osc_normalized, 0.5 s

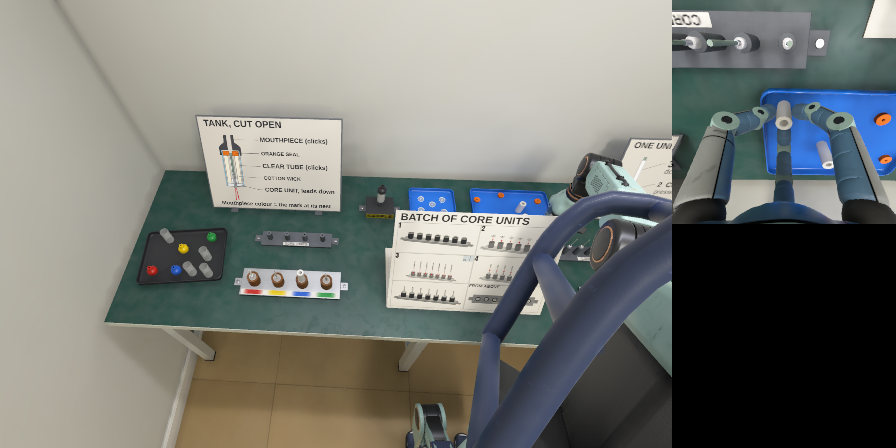R 599 -223 40, -1 0 -100, 50 87 0, 22, tips 0 -19 147, 17 10 147, -17 10 147. Base. Camera -34 390 996, 54 4 -84, 5 -100 -2

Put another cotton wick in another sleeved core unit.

[0.000, 0.000, 0.000, 0.000, 0.000, 0.000, 1.00, 0.000, 0.042, -0.015, -0.046, -0.029, -0.020, 0.052, -0.029, -0.020, 0.000, 0.000, 0.000]
